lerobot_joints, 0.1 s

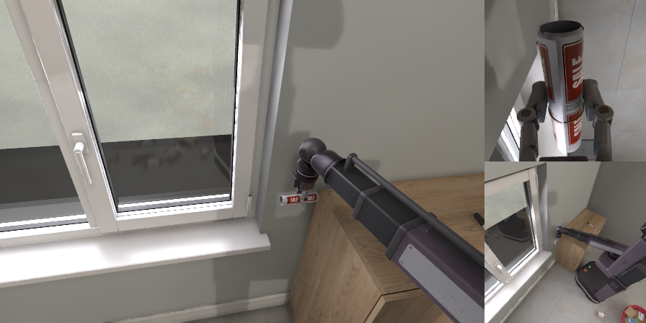R joints -34 90 90 -1 -88 105, 603 371 272, 3 1 -100, -95 -32 -3, 30. Torso joints 547. Camera -124 511 960, 79 6 -61, 12 -99 5
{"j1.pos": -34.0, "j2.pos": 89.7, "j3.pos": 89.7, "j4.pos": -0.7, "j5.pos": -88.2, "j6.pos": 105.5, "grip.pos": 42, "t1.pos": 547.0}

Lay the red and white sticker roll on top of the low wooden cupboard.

{"j1.pos": -30.0, "j2.pos": 80.0, "j3.pos": 80.0, "j4.pos": -0.7, "j5.pos": -88.6, "j6.pos": 101.4, "grip.pos": 37, "t1.pos": 547.0}
